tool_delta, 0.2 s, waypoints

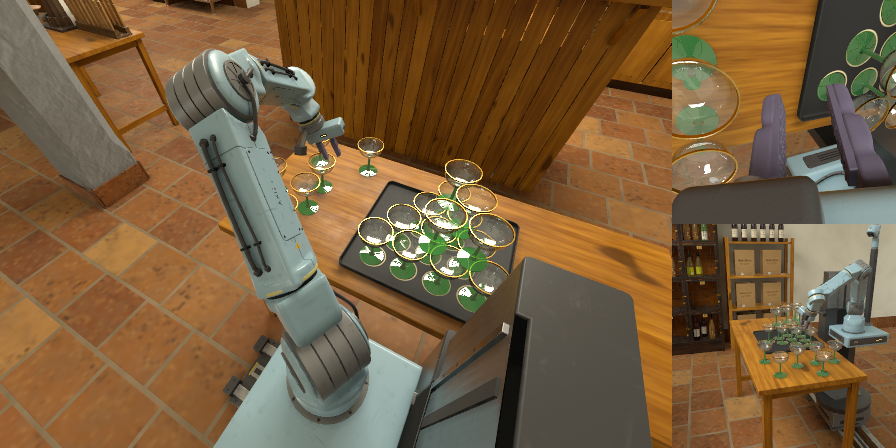R -25 500 682, 39 92 -6, 91 -40 -13, 27. Base. Camera 706, 0 76 64, 100 0 0

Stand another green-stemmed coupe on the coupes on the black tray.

R532461500500501500500 B500500500
